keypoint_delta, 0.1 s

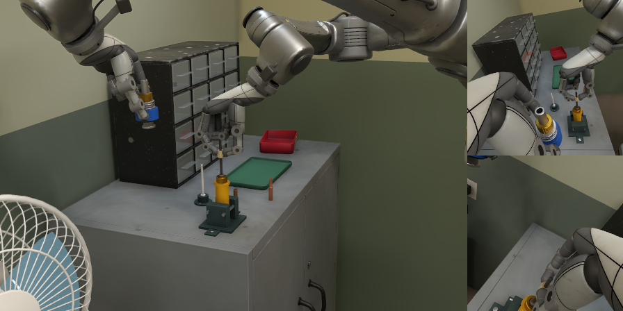R -33 319 1034, -12 98 -17, -92 -5 38, 0, tips 18 38 122, 19 61 123, 7 47 75, -11 43 67. L -149 200 906, 39 92 -1, -4 0 -100, 19, tips 15 -27 134, 17 -74 135, 7 -49 68, -11 -47 60. Base. Camera 1364, -1 30 95, 100 2 0

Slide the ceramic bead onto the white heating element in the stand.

R499467501495500501504500497t500507498i501493497m500500497r500501497 L500500500501499514500499486t503477493i503522493m500500499r500501500 B500500500
